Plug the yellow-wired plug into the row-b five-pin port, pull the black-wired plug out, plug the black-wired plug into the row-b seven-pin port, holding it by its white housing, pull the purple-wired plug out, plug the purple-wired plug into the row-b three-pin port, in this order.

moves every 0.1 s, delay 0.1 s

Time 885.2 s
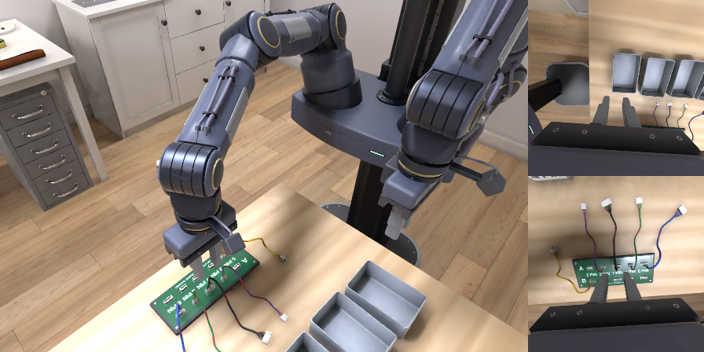C542 R475641344500600501431500428027e493567419 L554616348500600500431500428023e594510396

R500528502
R500523502
R500514501
R500507501
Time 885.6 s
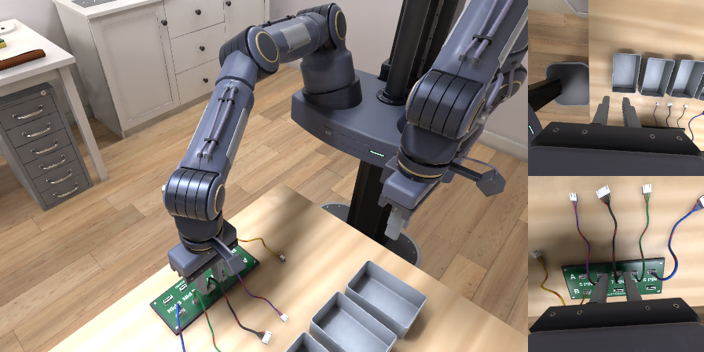C542 R474652344500600501430501428027e493573418 L554616348500600500431500428023e594510396

R500503501
hold
hold
hold
R501499501499500500492
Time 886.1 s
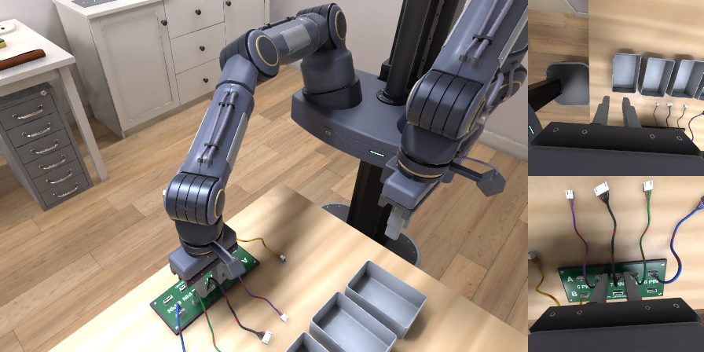C542 R474653344500600500430500428027e493575418 L554616348500600500431500428023e594510396

hold
hold
hold
R500499502500500500492
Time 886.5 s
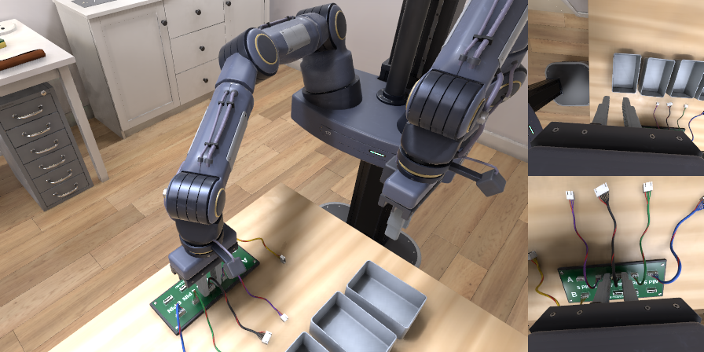C542 R474653344500600500430500428019e493574418 L554616348500600500431500428023e594510396

hold
hold
hold
R501499502500500500493 L500499501
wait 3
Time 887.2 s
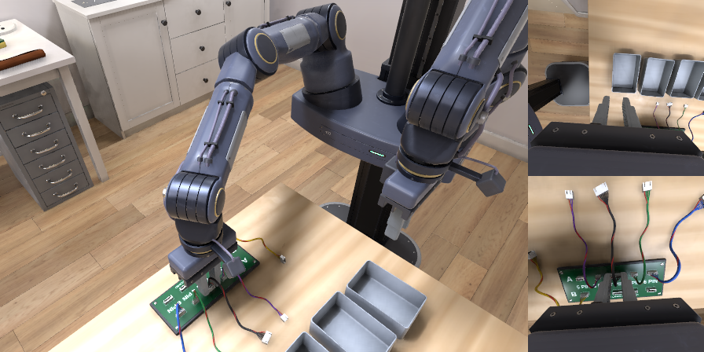C542 R474653344500600499430499428017e492574418 L554616348500600500431500428023e594510396

R502500502501500500510
R502500502501500500508
hold
hold
R500499501
